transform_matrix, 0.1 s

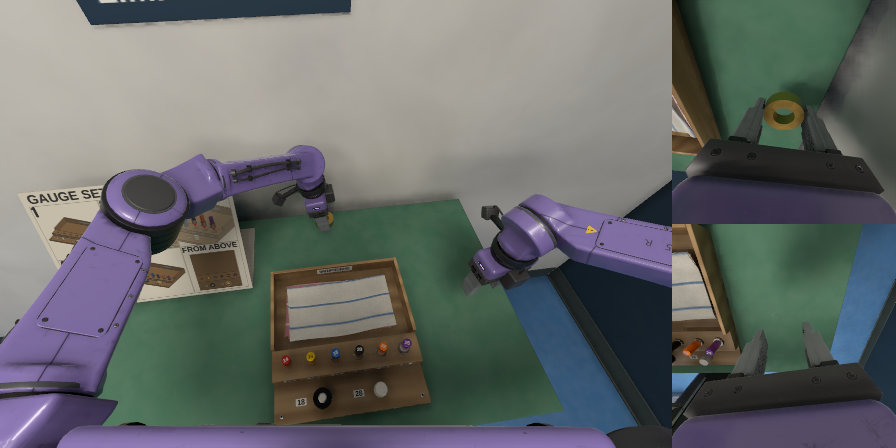R 381 -300 147, 0 0 -100, 30 -95 0, 50. L 613 35 65, 2 -17 -98, 99 12 0, 52. Base. Head 0 54. Camera 124 0 712, 59 0 -81, 0 -100 0
right matrix: 0.954 0.300 -0.002 0.381 0.300 -0.954 0.000 -0.300 -0.002 -0.001 -1.000 0.147; gripper: 0.050
left matrix: -0.121 0.992 0.023 0.613 0.977 0.123 -0.172 0.035 -0.174 0.002 -0.985 0.065; gripper: 0.052
base: 0.000 0.000 0.000
head: 0.002 0.941

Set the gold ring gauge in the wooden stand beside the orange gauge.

right matrix: 0.954 0.300 -0.001 0.380 0.300 -0.954 0.000 -0.300 -0.001 0.000 -1.000 0.147
left matrix: 0.014 1.000 0.000 0.573 0.985 -0.014 -0.173 0.022 -0.173 0.002 -0.985 0.095; gripper: 0.041
